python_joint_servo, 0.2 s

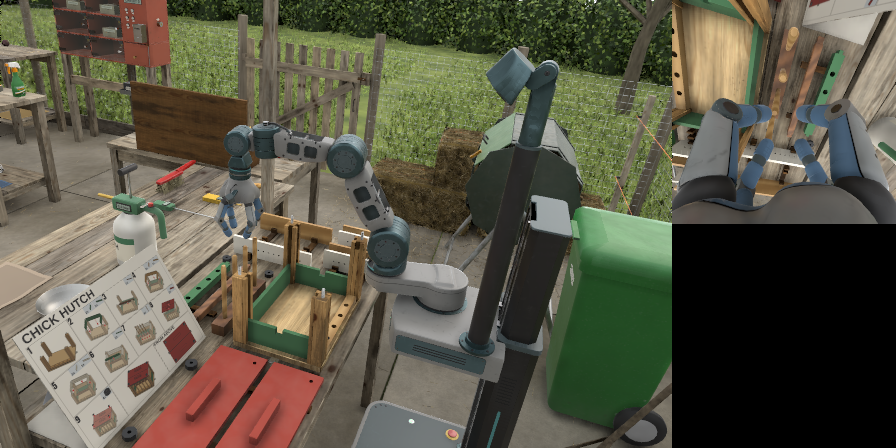R joints -13 4 23 73 -2 83 42, 643 110 264, 1 1 -100, 86 -51 0, 51, tips 0 -35 157, 35 0 158, 0 35 157, -35 0 157. Torso joints 584. Base. Camera 4 1245 950, 26 -85 -45, -94 -33 8
arm.servo_j([-0.231, 0.069, 0.408, 1.274, -0.031, 1.452, 0.731])
arm.gripper.move(0.051)
arm.move_thumb(0.000, -0.035, 0.157)
arm.move_index(0.035, 0.000, 0.158)
arm.move_middle(0.000, 0.035, 0.157)
arm.move_ring(-0.035, 0.000, 0.157)
torso.move(0.584)
base.move(0.000, 0.000, 0.000)

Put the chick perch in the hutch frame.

arm.servo_j([-0.258, 0.104, 0.472, 1.200, 0.011, 1.454, 0.970])
arm.move_thumb(0.000, -0.034, 0.157)
arm.move_middle(0.000, 0.034, 0.158)
arm.move_ring(-0.034, 0.000, 0.158)
